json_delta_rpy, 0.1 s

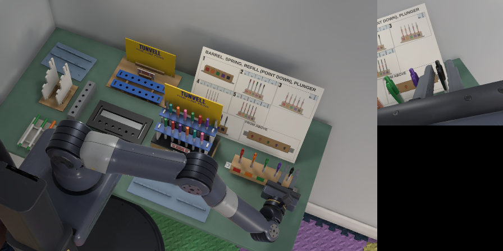R 359 -597 134, 100 -6 -1, -6 -100 0, 22. Base. Camera -488 -543 1689, 48 17 -86, 41 -91 4

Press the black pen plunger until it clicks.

{}
